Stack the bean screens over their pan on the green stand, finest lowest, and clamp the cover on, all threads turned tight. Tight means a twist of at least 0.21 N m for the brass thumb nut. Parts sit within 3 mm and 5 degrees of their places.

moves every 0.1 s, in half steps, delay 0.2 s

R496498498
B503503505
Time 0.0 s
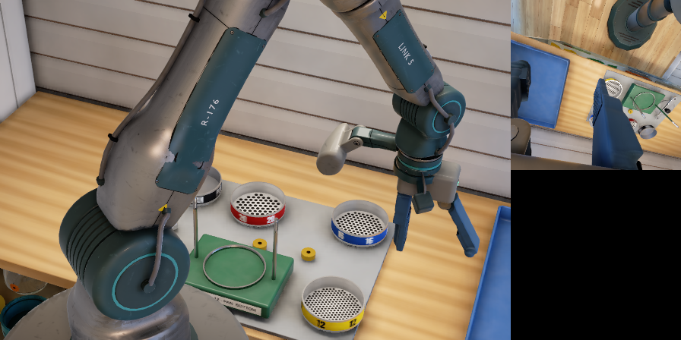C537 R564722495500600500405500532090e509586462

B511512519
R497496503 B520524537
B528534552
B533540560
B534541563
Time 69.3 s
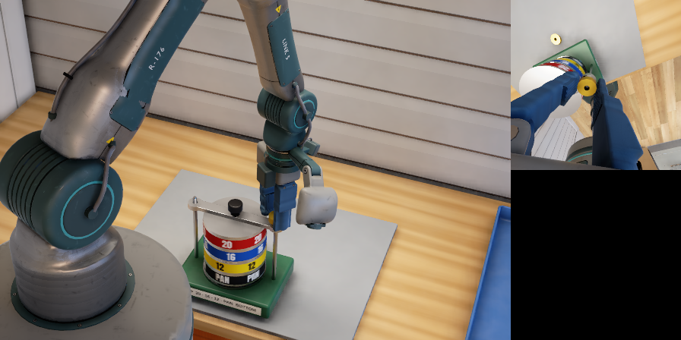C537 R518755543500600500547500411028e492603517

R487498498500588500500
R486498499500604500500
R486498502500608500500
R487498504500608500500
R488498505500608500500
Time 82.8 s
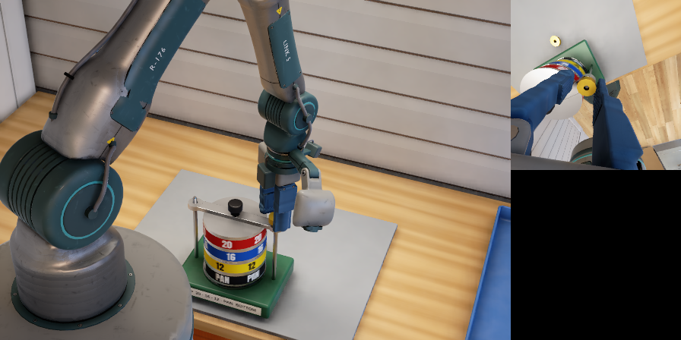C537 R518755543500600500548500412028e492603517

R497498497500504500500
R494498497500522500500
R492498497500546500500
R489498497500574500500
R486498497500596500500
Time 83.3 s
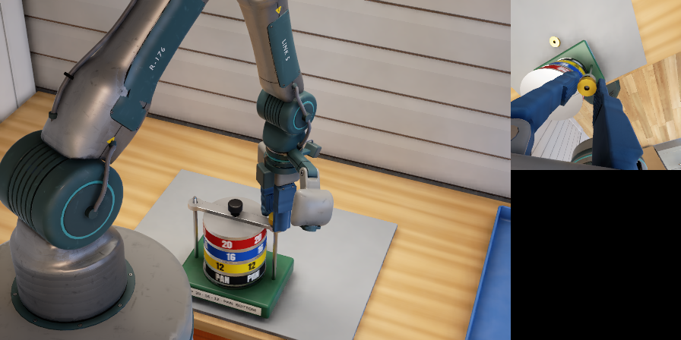C537 R518756543500600500533500406028e492603517

R485498498500608500500
R484498501500610500500
R486498505500608500500
R487498507500608500500
R490498510500608500500
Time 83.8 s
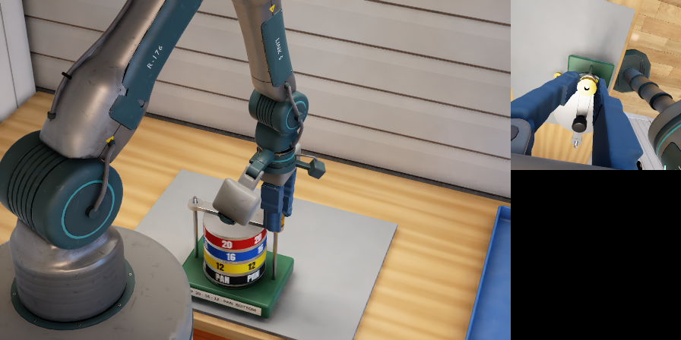C537 R514756544500600500440500420028e490603518

R493498510501608501500
R494498511503610500500
R497498511501610499500
R500498511501608499500
R504498510501608499500
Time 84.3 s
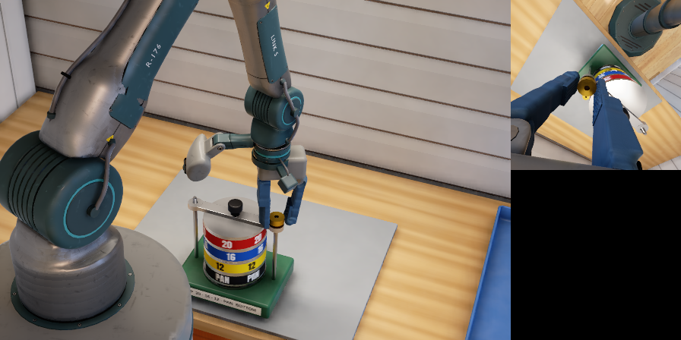C537 R513756547500600500400500501028e489603519

R505498509501608499500
R507498507500608497500
R510498505499608499500
R510498502499608499500
R513498499500608497500
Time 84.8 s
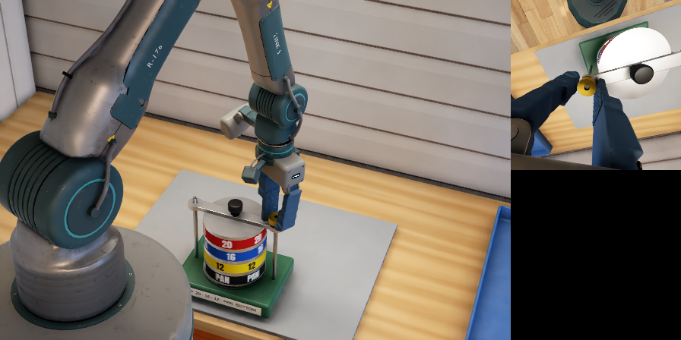C537 R514756550499600500449500586028e489604520

R511498498499610499500
R510498493497610497500
R510498490497608497500
R509498489499608499500
R506498486497608500500
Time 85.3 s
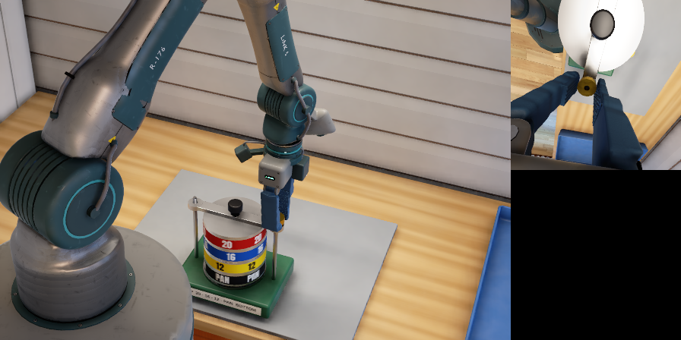C537 R518756550500600501548500588028e491605520

R503498486497608500500
R502498485497608500500
R498498483497608500500
R496498484497604500500
R495498486497584500500
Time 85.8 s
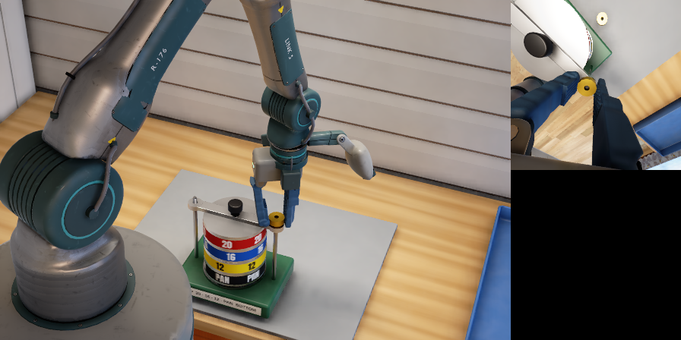C537 R520756547500600501600500504028e492604518

R493498490497560500510
R495498494499532501509
hold
R497498497
hold
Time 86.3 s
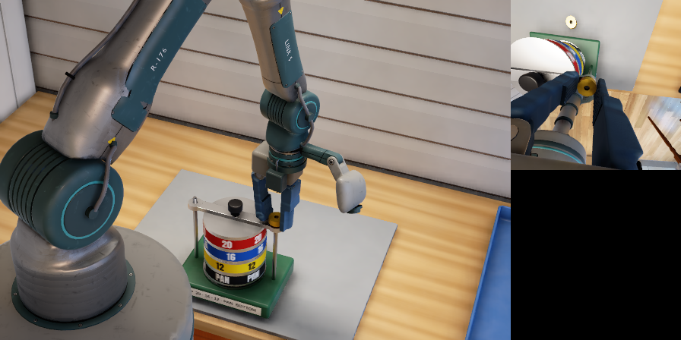C537 R519756545500600501585500448037e492604517

hold
R499482499
R500468500
R498462513
R494466532500496500500
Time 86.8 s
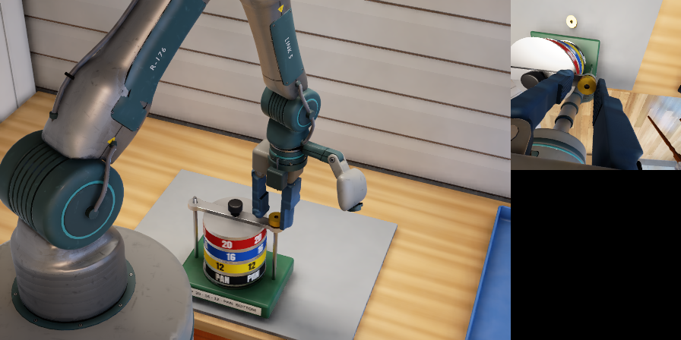C537 R520754545500600500586500449037e492603517

R489478559500490500500
R487494577500484500500
R487508580500482500500
R487518572500482500500
R489528562500480500500
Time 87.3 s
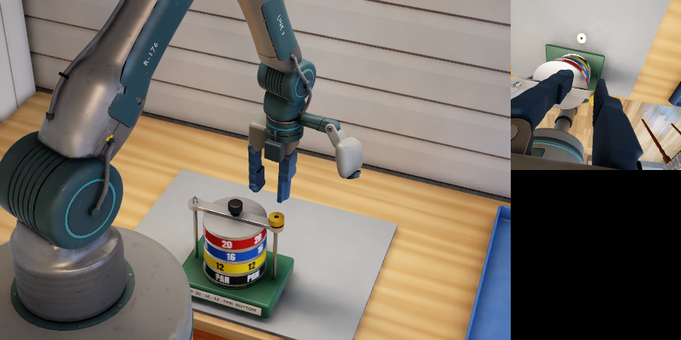C537 R518749561500600500591500458037e486604522

R491538555503480500500
R491552549503480500500
R493562542501478499500
R493572537501476499500
R493582528503476500500
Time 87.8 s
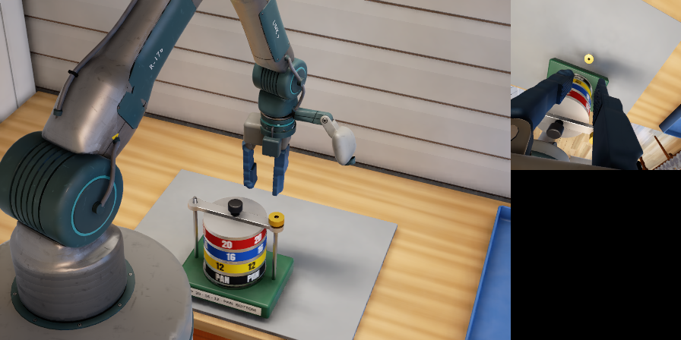C537 R516762576500600499597500477037e487617535

R495590518503478500500
R497592511501480499500
R497588506501486499500
R496576501503492500500
R497548500
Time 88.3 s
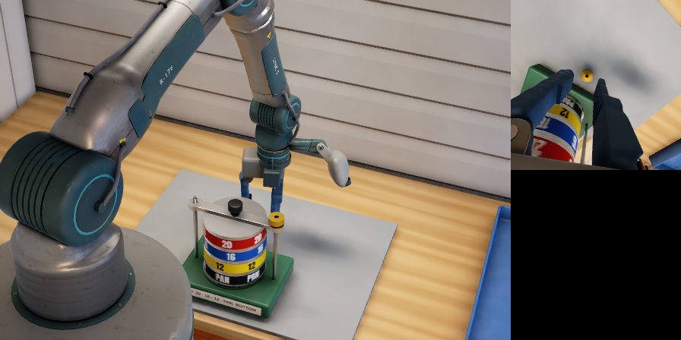C537 R515784582500600499600500495037e490633544

R499520499501500499500
R499504499
hold
hold
hold
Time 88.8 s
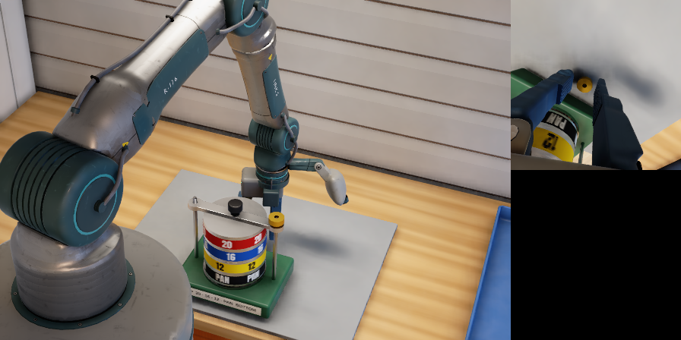C537 R515794582500600500600500497037e492643547

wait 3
R497506497
R496516496
R497524497
R497524500
R496518498
R494512497
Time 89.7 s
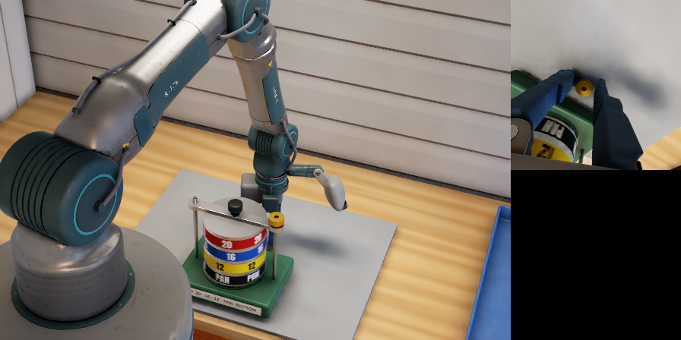C537 R515798582500600500600500497037e493646548

R496504498
hold
hold
R499496499500500500463
hold
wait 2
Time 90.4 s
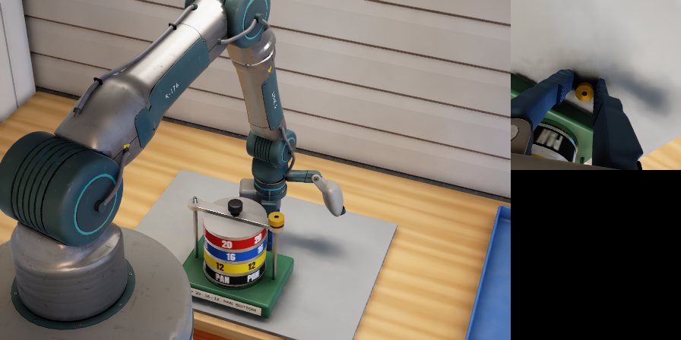C537 R514801582500600500600500497037e493649549

hold
hold
hold
hold
R497482497
R497464497500496500500
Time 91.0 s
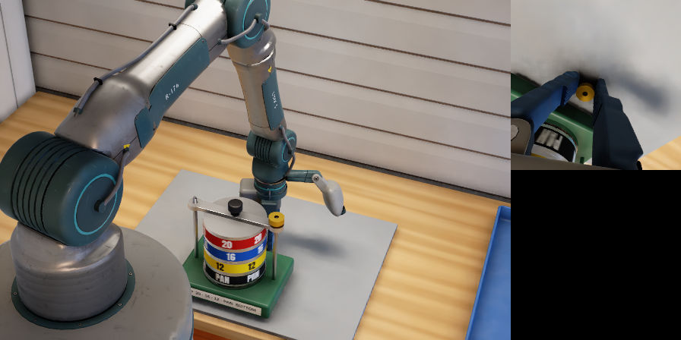C537 R514801582500600500600500497028e493649549

R499436499500478500500
R499416499500454500500
R499414499500430500500
R497428497499412501500
R499440499499404501500
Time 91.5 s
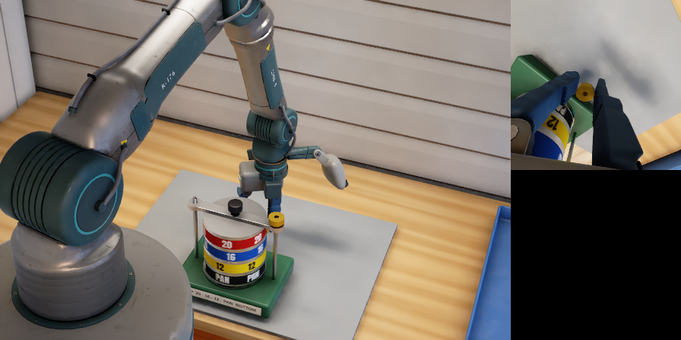C537 R514784582501600501596499529028e490635545

R499446499501402501500
R499450499501402501500
R497450497500402500500
R497450497500402500500
R499450499500402500500
